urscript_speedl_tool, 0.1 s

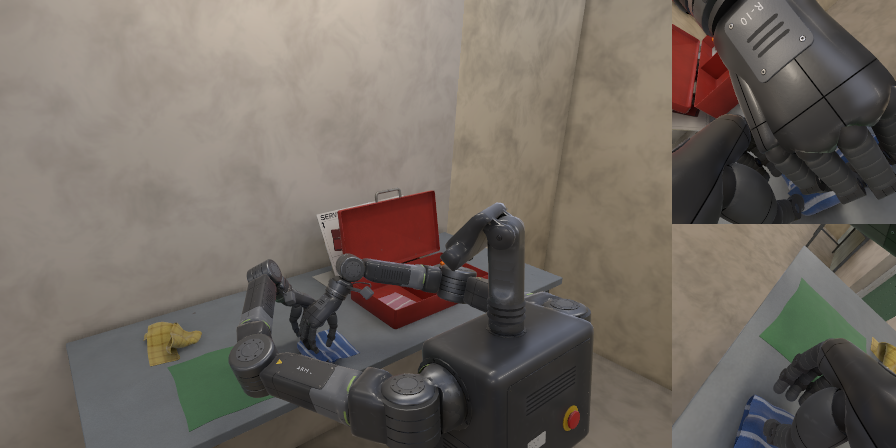R -46 717 1036, 0 100 0, -83 0 -55, 27, tips 15 26 124, 21 67 126, 4 67 125, -13 68 122, -28 69 109. L -94 718 1111, 1 100 0, -83 1 -56, 26, tips 15 -26 124, 21 -67 125, 4 -68 125, -12 -68 121, -28 -69 109. Base. Camera 782, 0 34 94, 100 1 0

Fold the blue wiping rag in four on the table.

speedl(in_tool([0.007, -0.091, -0.037, 0.01, 0.00, 0.26]), a=5) # right
rq_move(184) # right
set_thumb([0.000, 0.000, 0.000]) # right
set_index([0.000, 0.000, 0.000]) # right
set_middle([0.000, 0.000, 0.000]) # right
set_ring([0.000, 0.000, 0.000]) # right
set_little([0.000, 0.000, 0.000]) # right
speedl(in_tool([0.001, 0.001, -0.040, 0.01, 0.00, -0.13]), a=5) # left
rq_move(186) # left
set_thumb([0.000, 0.000, 0.000]) # left
set_index([0.000, 0.000, 0.000]) # left
set_middle([0.000, 0.000, 0.000]) # left
set_ring([0.000, 0.000, 0.000]) # left
set_little([0.000, 0.000, 0.000]) # left
set_base([0.000, 0.000, 0.00])
